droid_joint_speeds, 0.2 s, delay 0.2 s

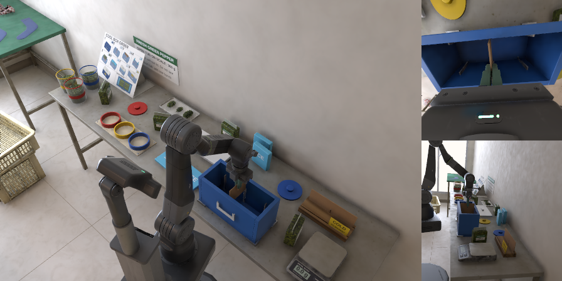R joints 12 17 109 0 54 5, 381 -133 1010, 0 0 -100, -29 -96 0, 2. Torso joints 481. Base. Camera -535 -455 2261, 63 31 -71, 44 -90 0

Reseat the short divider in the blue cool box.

[-0.01, 0.26, 0.16, 0.00, -0.42, 0.01, 1.00, 0.000, 0.000, 0.000, 0.00]
